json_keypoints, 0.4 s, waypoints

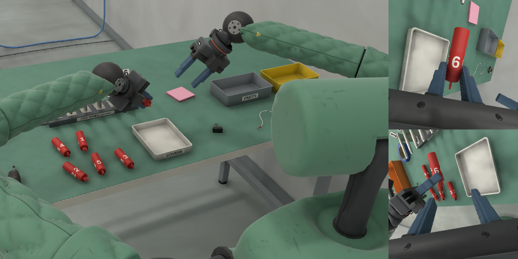R 922 -76 230, 15 60 -78, 7 -80 -60, 59. L 948 42 151, 46 -61 -64, 13 -67 73, 23. Camera -316 383 911, 78 -31 -54, -32 -94 8
{"right": {"points": [903.1, -148.4, 324.0, 918.9, -44.6, 253.8, 924.4, -107.6, 206.3]}, "left": {"points": [892.6, 114.7, 228.7, 951.2, 27.3, 167.1, 945.5, 56.1, 135.8]}}

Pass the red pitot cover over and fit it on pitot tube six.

{"right": {"points": [945.6, -101.6, 267.0, 965.0, 12.2, 218.4, 973.3, -35.0, 164.6]}, "left": {"points": [888.8, 112.9, 229.8, 946.1, 29.3, 164.7, 943.6, 41.9, 149.4]}}
